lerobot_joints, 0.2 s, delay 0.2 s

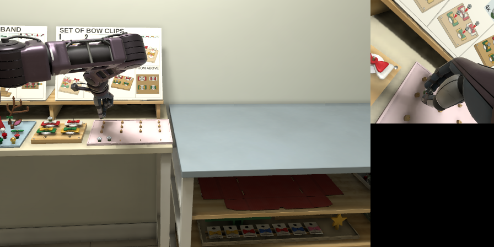R joints 94 42 -119 104 49 -44 65, 532 -121 61, -3 -5 -100, 94 33 -4, 12, tips 13 26 104, 20 49 105, 5 51 106, -8 34 53, -18 34 47. Torso joints 612. Base. Camera -618 -817 578, 88 28 -38, 31 -95 3
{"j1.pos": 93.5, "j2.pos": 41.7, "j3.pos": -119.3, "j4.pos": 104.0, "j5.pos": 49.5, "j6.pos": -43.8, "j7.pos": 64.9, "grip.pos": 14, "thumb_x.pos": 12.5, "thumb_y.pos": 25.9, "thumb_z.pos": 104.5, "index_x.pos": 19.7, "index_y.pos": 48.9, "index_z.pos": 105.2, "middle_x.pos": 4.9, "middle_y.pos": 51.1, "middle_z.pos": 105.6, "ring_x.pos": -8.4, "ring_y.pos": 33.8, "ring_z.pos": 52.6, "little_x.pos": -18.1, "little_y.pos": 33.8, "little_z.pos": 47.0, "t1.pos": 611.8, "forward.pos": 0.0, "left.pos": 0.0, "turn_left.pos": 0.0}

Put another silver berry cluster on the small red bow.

{"j1.pos": 93.8, "j2.pos": 31.4, "j3.pos": -115.9, "j4.pos": 109.9, "j5.pos": 50.3, "j6.pos": -54.4, "j7.pos": 70.3, "grip.pos": 0, "thumb_x.pos": 12.7, "thumb_y.pos": 31.1, "thumb_z.pos": 103.3, "index_x.pos": 19.2, "index_y.pos": 46.4, "index_z.pos": 104.4, "middle_x.pos": 4.9, "middle_y.pos": 48.2, "middle_z.pos": 104.7, "ring_x.pos": -8.5, "ring_y.pos": 33.9, "ring_z.pos": 53.1, "little_x.pos": -17.8, "little_y.pos": 33.3, "little_z.pos": 47.4, "t1.pos": 611.6, "forward.pos": 0.0, "left.pos": 0.0, "turn_left.pos": 0.0}
